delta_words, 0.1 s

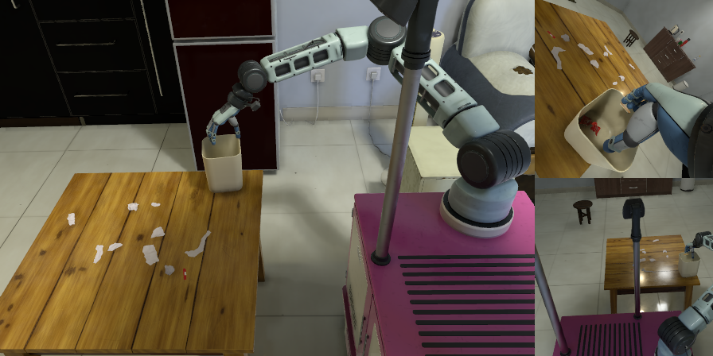R -166 768 1192, 0 100 1, -95 0 -32, 68, tips 12 0 105, 18 80 106, 3 80 106, -11 80 103, -24 80 89. Camera 1517, -3 62 79, 100 4 0

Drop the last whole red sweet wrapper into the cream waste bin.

R right 31 up 27 near 12 tipaway 0 open 13t500490499i500508499m500510500r500509500l500507497
